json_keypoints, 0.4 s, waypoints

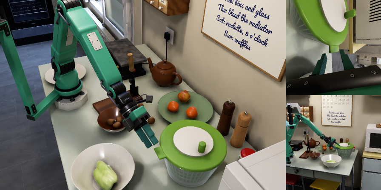R 529 -274 164, 73 -38 -58, 51 -26 82, 40. Camera 706 -834 821, -28 74 -61, 94 35 0
{"arm": {"points": [442.0, -228.7, 232.8, 513.8, -265.9, 139.2, 544.6, -281.7, 188.3]}}

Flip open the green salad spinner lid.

{"arm": {"points": [468.6, -243.1, 213.2, 540.7, -280.5, 119.9, 571.4, -295.9, 169.1]}}
